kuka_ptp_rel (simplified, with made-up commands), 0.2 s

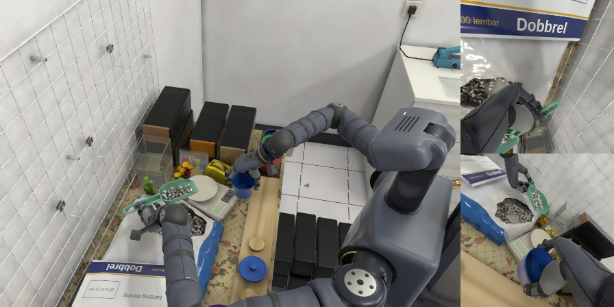R joints 78 43 -75 122 55 -79 57, 496 -89 121, 0 0 -100, 93 36 0, 68, tips 15 6 125, 24 88 126, 6 89 125, -10 42 56, -22 41 51. L joints 85 45 -91 93 -122 46 38, 713 178 143, 92 -37 -10, 8 -6 99, 0, tips 15 -38 124, 21 -53 125, 4 -51 126, -11 -48 120, -27 -47 108. Torso joints 511. Base. Camera 125 691 1044, 36 -65 -67, -86 -50 3

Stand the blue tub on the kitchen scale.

R: PTP_REL {A1 1.01, A2 -3.95, A3 -0.20, A4 -10.67, A5 1.82, A6 3.73, A7 -6.70}
R: GRIP(53.2)
L: PTP_REL {A1 0.10, A2 0.04, A3 0.03, A4 0.06, A5 0.11, A6 0.08, A7 -0.05}
SET_torso({t1 -1.0})
